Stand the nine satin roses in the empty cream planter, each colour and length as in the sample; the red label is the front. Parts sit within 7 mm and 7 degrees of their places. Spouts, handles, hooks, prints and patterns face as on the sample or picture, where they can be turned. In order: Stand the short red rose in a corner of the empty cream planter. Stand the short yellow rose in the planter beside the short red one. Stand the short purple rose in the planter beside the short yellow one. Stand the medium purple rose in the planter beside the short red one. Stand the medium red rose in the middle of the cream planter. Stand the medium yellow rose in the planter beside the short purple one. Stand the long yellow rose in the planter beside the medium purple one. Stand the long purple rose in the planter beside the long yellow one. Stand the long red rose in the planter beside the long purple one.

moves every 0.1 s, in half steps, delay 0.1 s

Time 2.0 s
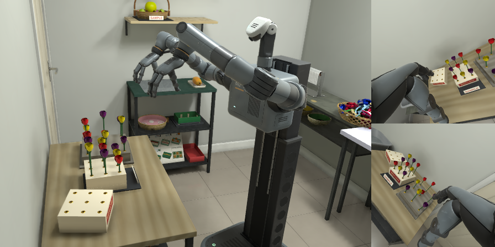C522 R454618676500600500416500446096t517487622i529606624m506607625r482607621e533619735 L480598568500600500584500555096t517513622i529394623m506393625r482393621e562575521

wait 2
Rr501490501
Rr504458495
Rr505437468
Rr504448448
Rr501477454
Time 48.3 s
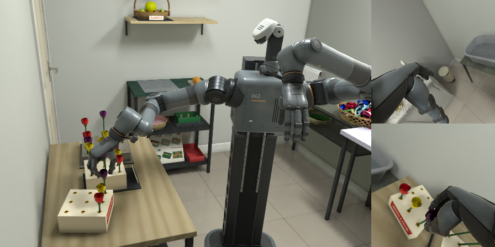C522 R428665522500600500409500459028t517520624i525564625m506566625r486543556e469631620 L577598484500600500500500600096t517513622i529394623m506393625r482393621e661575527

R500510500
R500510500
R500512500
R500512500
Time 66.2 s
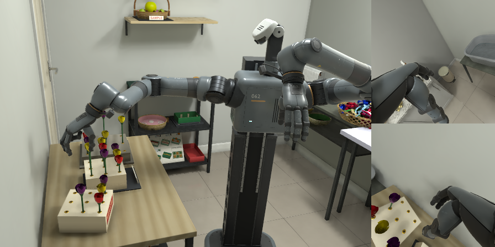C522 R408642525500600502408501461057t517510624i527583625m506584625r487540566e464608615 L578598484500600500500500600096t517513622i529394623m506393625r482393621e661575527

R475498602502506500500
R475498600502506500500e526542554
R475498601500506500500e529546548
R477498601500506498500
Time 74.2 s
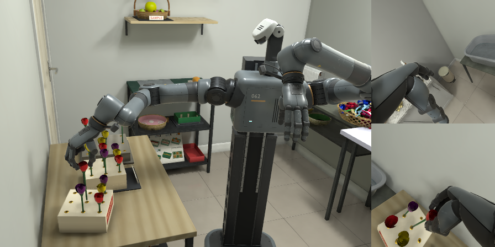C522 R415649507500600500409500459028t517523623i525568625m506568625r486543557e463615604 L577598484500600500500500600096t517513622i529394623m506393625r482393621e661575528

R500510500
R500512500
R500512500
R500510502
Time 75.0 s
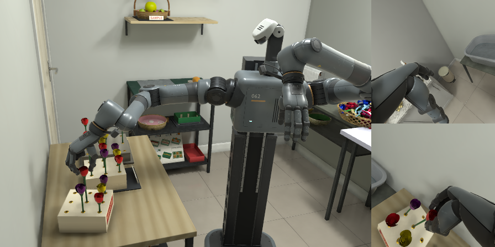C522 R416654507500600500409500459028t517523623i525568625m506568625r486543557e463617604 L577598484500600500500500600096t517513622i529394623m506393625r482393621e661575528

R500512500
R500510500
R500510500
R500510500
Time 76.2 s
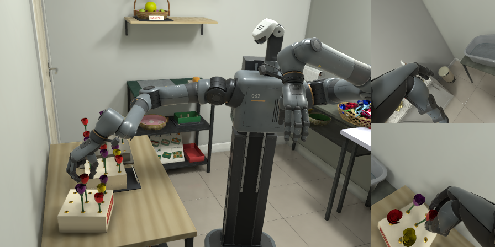C522 R416662507500600500409500459028t517523623i525568625m506568625r486543557e463619605 L577598484500600500500500600096t517513622i529394623m506393625r482393621e661575527

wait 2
Rt501509499
Rt500504499i500498499m500498499
Rt500499500i500501500m500501500
hold
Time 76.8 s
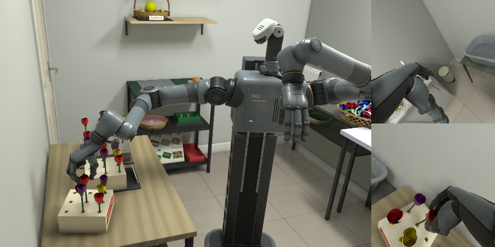C522 R416662507500600500409500459029t517522624i525568624m506568625r486543557e463619605 L577598484500600500500500600096t517513622i529394623m506393625r482393621e661575527

Rt500499500i500502500m500502500
Rt500498500i500502500m500502500
Rt500496500i500504500m500504500
Rt500491500i501510500m500510500r500498504
Rt500490500i501513500m500512500r500497506
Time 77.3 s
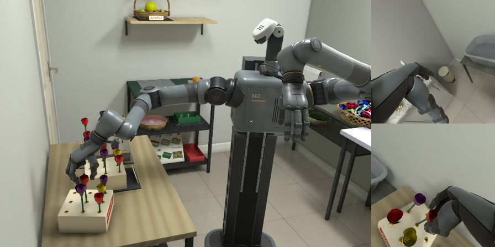C522 R416663507500600500409500459037t517519624i526572625m506572625r486543557e463619605 L577598484500600500500500600096t517513622i529394623m506393625r482393621e661575527

Rr500498507
Rr500499506
Rt500499500
hold
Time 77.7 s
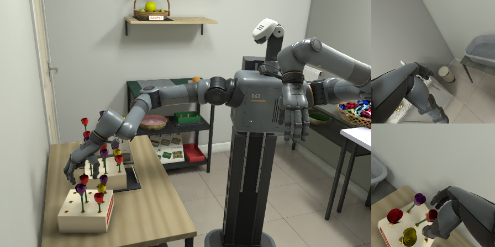C522 R416663507500600500409500459057t517510624i527583625m506583625r487540565e463619605 L577598484500600500500500600096t517513622i529394623m506393625r482393621e661575527

R500488500r500500501
R500472500
R502450502
R504430504
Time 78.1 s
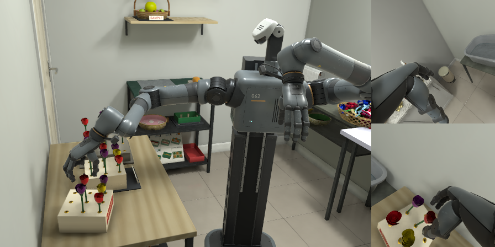C522 R415658507500600500409500459057t517510624i527584625m506583625r487540566e463618605 L577598484500600500500500600096t517513622i529394623m506393625r482393621e661575527

R503430518
R499444538
R498464564
R496480586500502500500e514526563
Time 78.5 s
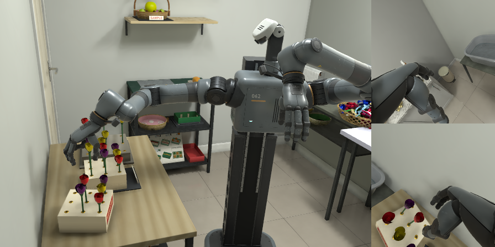C522 R415645513500600500409500459057t517510624i527584625m506583625r487540566e463617607 L578598484500600500500500600096t517513622i529394623m506393625r482393621e661575528

R495490600500504500500
R495494604500504500500
R495496604502504498500
R497498604502506498500e533528566
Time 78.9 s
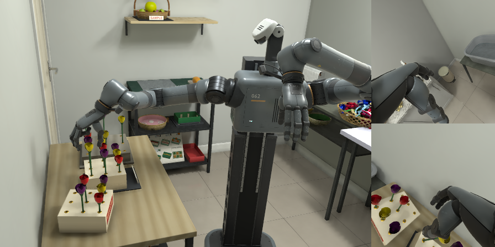C522 R414642535500600499408499461057t517510624i527584625m506583625r487540566e468625622 L577598484500600500500500600096t517513622i529394623m506393625r482393621e661575527

R495498602502506500500e536520565
R495498604502506500500e540522561
R495498604500506498500e542522555
R495498602500506498500e542518553
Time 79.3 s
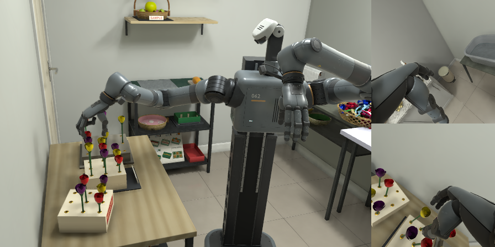C522 R413641558500600499406499466057t517510624i527584625m506583625r487540566e476630636 L577598484500600500500500600096t517513622i529394623m506393625r482393621e661575527

R495496602502506500500
R495496602502506500500
R495496602500506500500e544530527
R495498604e543534519
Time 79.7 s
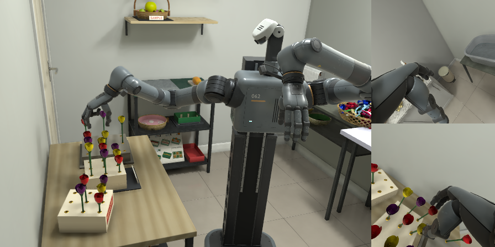C522 R412640580500600500405499470057t517510624i527584625m506583625r487540566e486635647 L578598484500600500500500600096t517513622i529394623m506393625r482393621e661575528

R495500604502504498500e541522523
R493500602e538508529
R494506592500502500500
R497518576e533518512
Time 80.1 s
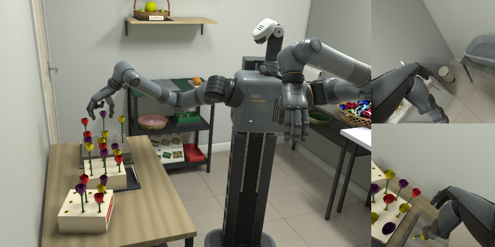C522 R411641603500600500404500472057t517510624i527584625m506583625r487540566e495640652 L577598484500600500500500600096t517513622i529394623m506393625r482393621e661575527

R497532550e525534492
R499544520e519538485
R500538504502502500500e515524491
hold
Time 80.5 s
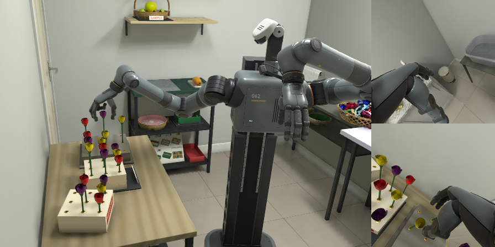C522 R410648612500600499404500473057t517510624i527584625m506583625r487540566e501646652 L577598484500600500500500600096t517513622i529394623m506393625r482393621e661575527

hold
hold
R500526500t500501500i500499500m500499500
R500552498t500505500i500495500m500495500
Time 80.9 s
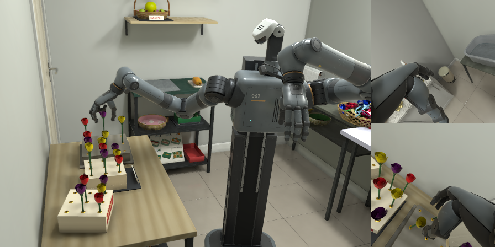C522 R410649612500600500404500474057t517510624i527584625m506583625r487540566e502647652 L578598484500600500500500600096t517513622i529394623m506393625r482393621e661575527

R500564498
R500560500t500505500i500495500m500495500
R500548502t500504500i500495500m500495500
R500532500t500504500i500495500m500495500
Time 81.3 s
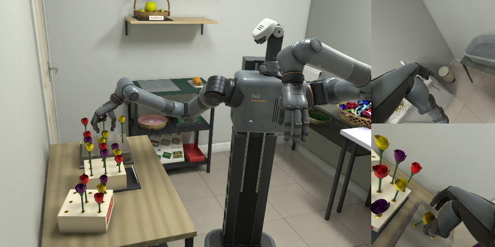C522 R410663612500600500404500474047t517515624i526578625m506578625r487540566e507652651 L577598484500600500500500600096t517513622i529394623m506393625r482393621e661575528

R502516500t500504500i500495500m500495500
Rt500504500i500495500m500495500
Rt500504500i500495500m500495500
Rt500504500i500495500m500495500
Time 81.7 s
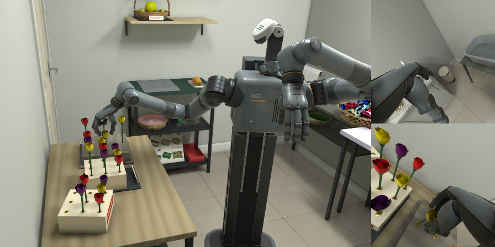C522 R411666612500600500404500473036t517520624i526572625m506571625r487540566e509653650 L577598484500600500500500600096t517513622i529394623m506393625r482393621e661575527

Rt500504500i500495500m500495500
Rt500500499i500495500m500497500
Rt500502500i500499500
R500500500t500507499i500499500m500498499r500500499
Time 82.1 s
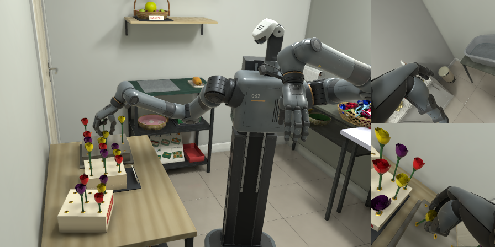C522 R411666612500600500404500474031t517521624i525568625m506568625r487540566e509653650 L577598484500600500500500600096t517513622i529394623m506393625r482393621e661575527

Rt501512498i500498499m500496498r500500497
Rt501512498i500496499m500495498
R500496500t501512498i500494499m500493498r500500497
R500474500r500500497
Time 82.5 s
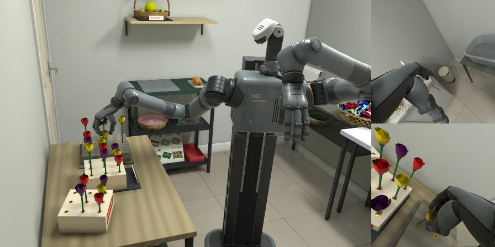C522 R411666612500600500404500474029t517523624i525568625m506568625r487540564e509653650 L578598484500600500500500600096t517513622i529394623m506393625r482393621e661575527

R500448500t501508499i500496499m500495499r500500497
R500424500r500500497
R502406500r500500497
R502396498m500495498r500501498
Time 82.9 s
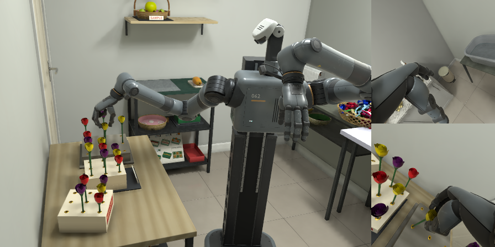C522 R410656612500600500404500474029t517522624i525567625m506568625r487540560e505650651 L577598484500600500500500600096t517513622i529394623m506393625r482393621e661575527

R502394496
R503394492
R505398486r500501499
R512416467500498500500
